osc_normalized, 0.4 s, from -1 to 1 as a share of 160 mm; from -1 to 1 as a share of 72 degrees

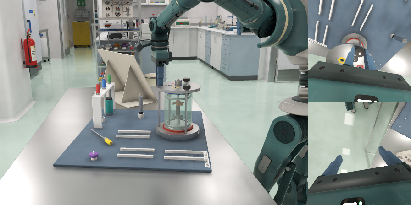R 407 -88 378, 0 0 -100, 0 100 0, 110. L 277 507 218, 0 0 -100, 93 -36 0, 27. Base. Camera -744 1142 474, 83 -49 -27, -51 -86 0

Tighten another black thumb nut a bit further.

[0.000, 0.000, 0.000, 0.000, 0.000, 0.000, -1.00, 0.000, 0.000, 0.000, 0.000, 0.000, 0.000, 0.26, 0.000, 0.000, 0.000]
